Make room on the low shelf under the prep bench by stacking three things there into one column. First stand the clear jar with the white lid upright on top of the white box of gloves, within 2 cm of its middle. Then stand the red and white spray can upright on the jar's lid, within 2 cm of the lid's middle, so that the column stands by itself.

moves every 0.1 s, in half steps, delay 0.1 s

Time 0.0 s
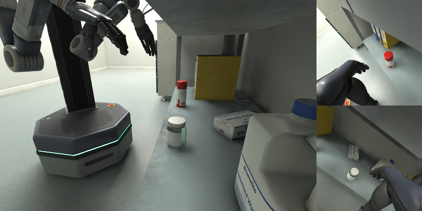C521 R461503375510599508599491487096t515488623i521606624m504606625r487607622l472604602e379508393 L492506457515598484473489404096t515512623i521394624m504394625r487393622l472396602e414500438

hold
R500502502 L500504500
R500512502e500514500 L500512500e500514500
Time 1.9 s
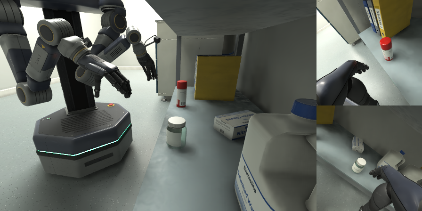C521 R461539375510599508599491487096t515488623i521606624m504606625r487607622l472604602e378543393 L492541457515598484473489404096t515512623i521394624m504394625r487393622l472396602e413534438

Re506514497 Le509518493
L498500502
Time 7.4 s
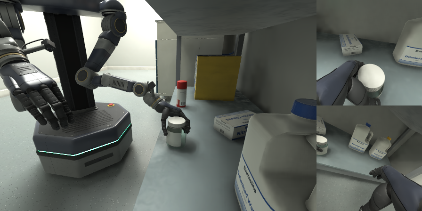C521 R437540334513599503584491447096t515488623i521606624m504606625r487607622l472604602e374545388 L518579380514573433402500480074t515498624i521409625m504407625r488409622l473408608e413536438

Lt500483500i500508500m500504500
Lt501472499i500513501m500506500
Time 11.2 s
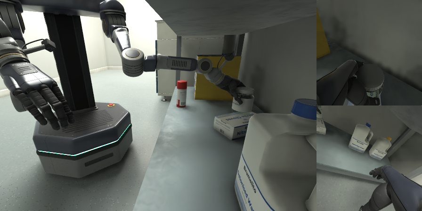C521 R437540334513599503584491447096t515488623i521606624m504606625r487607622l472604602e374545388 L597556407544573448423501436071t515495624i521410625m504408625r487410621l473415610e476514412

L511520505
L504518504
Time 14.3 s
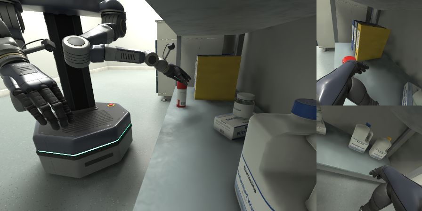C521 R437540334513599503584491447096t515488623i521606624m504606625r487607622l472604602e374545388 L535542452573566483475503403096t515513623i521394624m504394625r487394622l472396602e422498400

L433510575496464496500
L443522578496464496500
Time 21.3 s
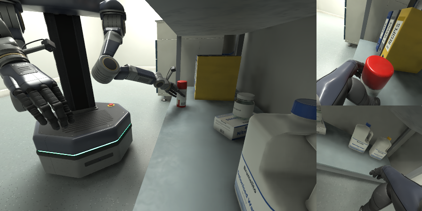C521 R437540334513599503584491447096t515488623i521606624m504606625r487607622l472604602e374545388 L539572489577563508510500401066t515495625i521415625m504413625r488417621l472430609e446521408

Lt500497500r500505500l500505500
Lt500497500r500499500l500505500
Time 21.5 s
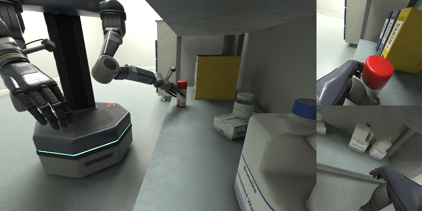C521 R437540334513599503584491447096t515488623i521606624m504606625r487607622l472604602e374545388 L539572489577563508510500401065t515494625i521414625m504413625r488419622l472433609e446521408

Lt500501500r500499500l500505500
Lt501491500i500505500m500503500r500501500l500482500
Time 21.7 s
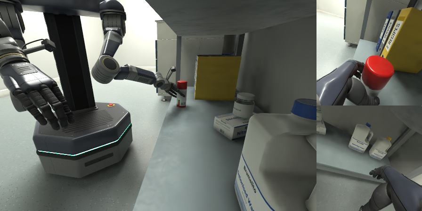C521 R437540334513599503584491447096t515488623i521606624m504606625r487607622l472604602e374545388 L539572489577563508510500401065t515494625i521414625m504413625r488418622l472437609e446521408

Lt501480498i500511499m500506499
L500496500t502470496i500515499m500508499r500504500
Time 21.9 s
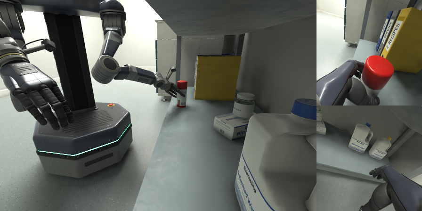C521 R437540334513599503584491447096t515488623i521606624m504606625r487607622l472604602e374545388 L540572489577563508510500401061t515491625i521416625m504415625r487418622l472423610e446521408

L500480500t501473496m500507499
L502458496t502471495i499518498m500511499r500505499l500503500
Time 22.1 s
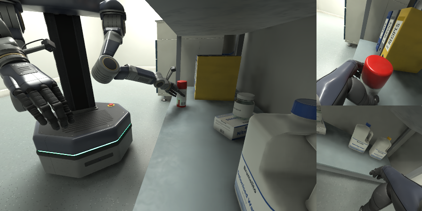C521 R437540334513599503584491447096t515488623i521606624m504606625r487607622l472604602e374545388 L540571489577563508510500401059t515490625i521416625m504415625r487418622l472417609e446521408

L510432487500506500500
L519414476500514500500
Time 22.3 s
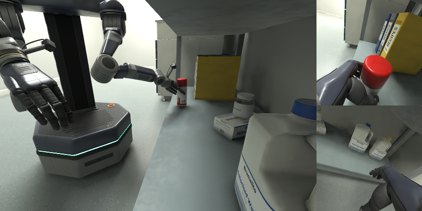C521 R437540334513599503584491447096t515488623i521606624m504606625r487607622l472604602e374545388 L541564487577563507509500400059t515490625i521417625m503415626r487419621l472420609e444520408

L528410465500524498500t502471495
L536416452500532498500e475542539
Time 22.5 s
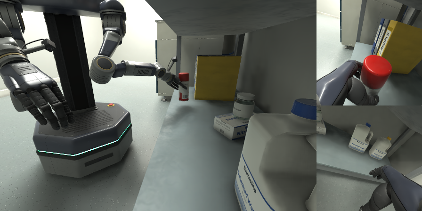C521 R437540334513599503584491447096t515488623i521606624m504606625r487607622l472604602e374545388 L544554483578563500500500400058t515490625i520417625m503416626r487419621l472421610e441523410

L543422442500536500500e491544541
L547430437500536500500e514534534
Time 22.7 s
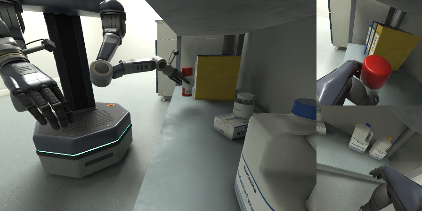C521 R437540334513599503584491447096t515488623i521606624m504606625r487607622l472604602e374545388 L549545476577563489487499401058t515490625i520417625m503416626r487419621l472421610e440528415

L552438433500534500500e530524523
L554444432500534498500e540514517
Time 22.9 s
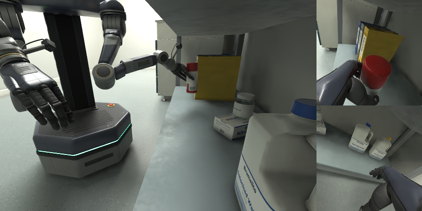C521 R437540334513599503584491447096t515488623i521606624m504606625r487607622l472604602e374545388 L554539468575563479474499404058t515490625i520417625m503416626r487419621l472421610e443531417

L556448428500534498500
L559454426500534498500
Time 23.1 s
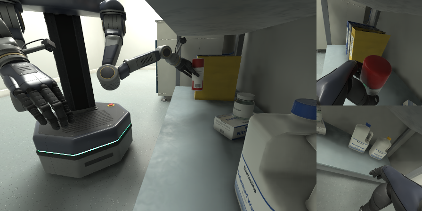C521 R437540334513599503584491447096t515488623i521606624m504606625r487607622l472604602e374545388 L561533460571563470461500408058t515490625i520417625m503416626r487419621l472421610e448531418

L559458424500534498500
L559462422500534498500
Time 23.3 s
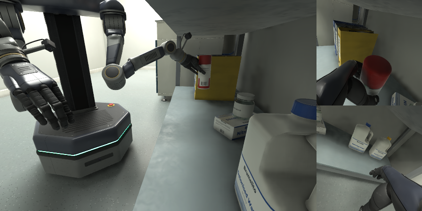C521 R437540334513599503584491447096t515488623i521606624m504606625r487607622l472604602e374545388 L567529451567563461449500414058t515490625i520417625m503416626r487419621l472421610e455530418

L561468420498534498500t501470495m501510498r501504500
L561474420498534500500
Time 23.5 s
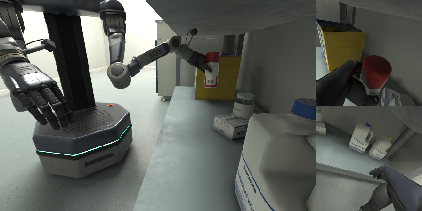C521 R437540334513599503584491447096t515488623i521606624m504606625r487607622l472604602e374545388 L576525439559563450436500423058t515490625i520417625m503416626r487419621l472421610e461528417

L559480426498532500500
L552484435498526498500
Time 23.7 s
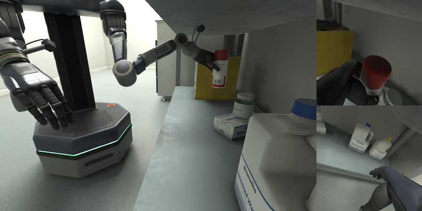C521 R437540334513599503584491447096t515488623i521606624m504606625r487607622l472604602e374545388 L580524433554563445429500430058t515490625i521417625m504416626r487419621l472421610e467525417

L538490450498516498500
L524494466
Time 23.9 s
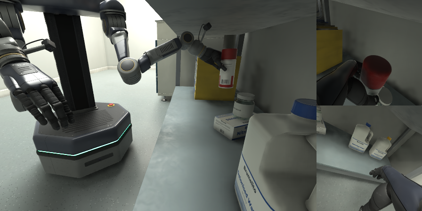C521 R437540334513599503584491447096t515488623i521606624m504606625r487607622l472604602e374545388 L585523427550563441424500435058t515490625i521417625m504416626r487419621l472421610e471523417

L510496485
L502496496500500500500
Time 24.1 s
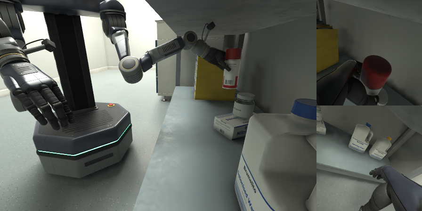C521 R437540334513599503584491447096t515488623i521606624m504606625r487607622l472604602e374545388 L586523425550563441424500435058t515490625i521417625m504416626r487419621l472421610e471522416

hold
L498496502
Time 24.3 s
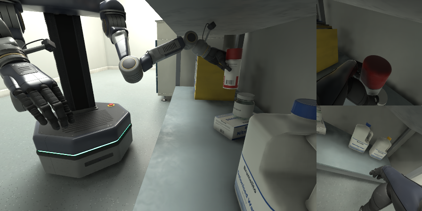C521 R437540334513599503584491447096t515488623i521606624m504606625r487607622l472604602e374545388 L586523425550563441424500435058t515490625i521417625m504416626r487419621l472421610e472522416

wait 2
L498496502
hold
L498494502
hold
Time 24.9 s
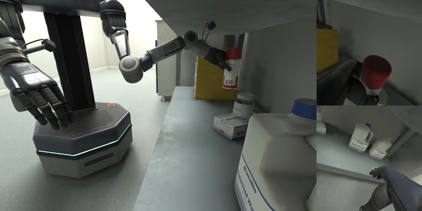C521 R437540334513599503584491447096t515488623i521606624m504606625r487607622l472604602e374545388 L586523425550563441424500435058t515490625i521417625m504416626r487419621l472421610e472522416

hold
hold
L508496487
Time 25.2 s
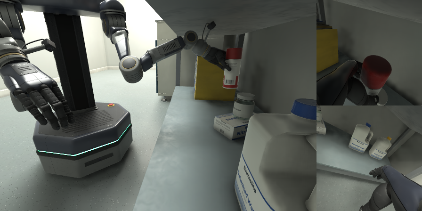C521 R437540334513599503584491447096t515488623i521606624m504606625r487607622l472604602e374545388 L586523425550563441424500435058t515490625i521417625m504416626r487419621l472421610e472522416

L519496470502500500500
L531496457504500500500
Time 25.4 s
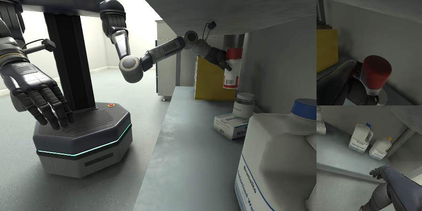C521 R437540334513599503584491447096t515488623i521606624m504606625r487607622l472604602e374545388 L588523423550563441424500435058t515490625i521417625m504416626r487419621l472421610e473521415

L536496452504500500500e518470484
L533498453e518470486
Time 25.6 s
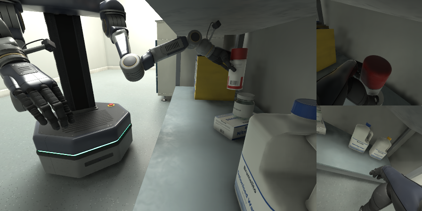C521 R437540334513599503584491447096t515488623i521606624m504606625r487607622l472604602e374545388 L592523417549565442424501435058t515490625i521417625m504416626r487419621l472421610e475518413

L528500463502500500500
L519506474
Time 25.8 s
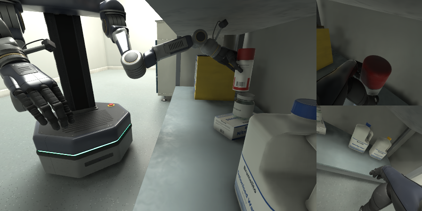C521 R437540334513599503584491447096t515488623i521606624m504606625r487607622l472604602e374545388 L595523412549565442424501436058t515490625i521417625m504416626r487419621l472421610e477515413

L510512483
L505514493
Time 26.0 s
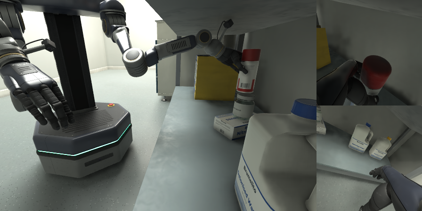C521 R437540334513599503584491447096t515488623i521606624m504606625r487607622l472604602e374545388 L597525410549566443423501436058t515490625i521417625m504416626r487419621l472421610e477515413

L500512498
L498506500
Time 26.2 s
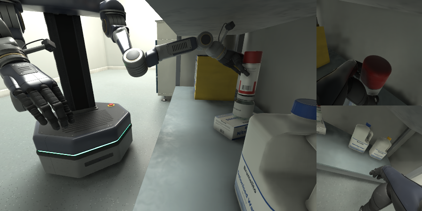C521 R437540334513599503584491447096t515488623i521606624m504606625r487607622l472604602e374545388 L598527409549566443424501436058t515490625i521417625m504416626r487419621l472421610e477515413

L498500500
hold
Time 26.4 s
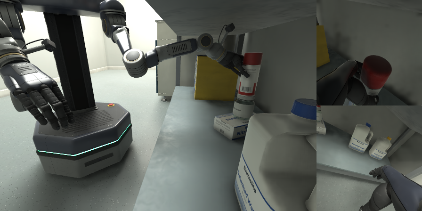C521 R437540334513599503584491447096t515488623i521606624m504606625r487607622l472604602e374545388 L598527409549565443424501435058t515490625i521417625m504416626r487419621l472421610e477515413

hold
L498498502t500485498i500509499m500505499r500502500
Lt499500500i500501500m500501500r500500501
Lt500501500i500498500m500498500r500498500l500498500
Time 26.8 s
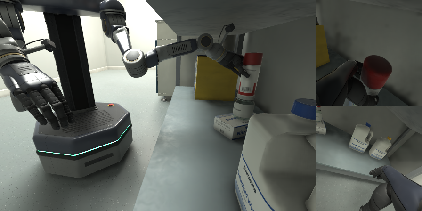C521 R437540334513599503584491447096t515488623i521606624m504606625r487607622l472604602e374545388 L598527409549565443424501436060t515491625i521417625m504415626r487419622l472421610e477516413

L496498502t500502500i500497500m500497500r500497500l500497500
L496498504t500502500i500496500m500496500r500496499l500495500
